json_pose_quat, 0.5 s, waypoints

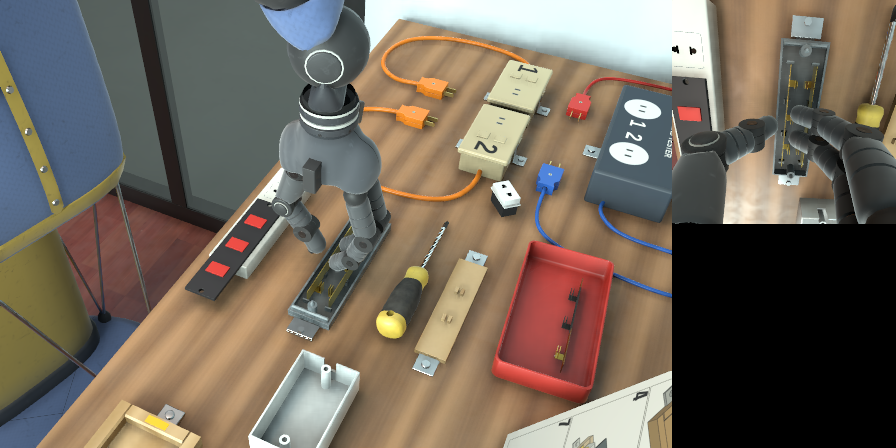R 499 215 39, 0 1 -100, 96 27 0, 12, tips 0 -18 176, 15 16 178, -15 17 178. Base. Camera 890 -241 660, -46 55 -70, 76 65 1
{"arm": {"position": [0.499, 0.215, 0.039], "rotation": [0.001, -0.604, -0.797, -0.003], "gripper": 0.012, "thumb": [0.000, -0.018, 0.176], "index": [0.015, 0.016, 0.178], "middle": [-0.015, 0.017, 0.178]}, "base": [0.000, 0.000, 0.000]}

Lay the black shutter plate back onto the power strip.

{"arm": {"position": [0.500, 0.215, 0.058], "gripper": 0.013}}
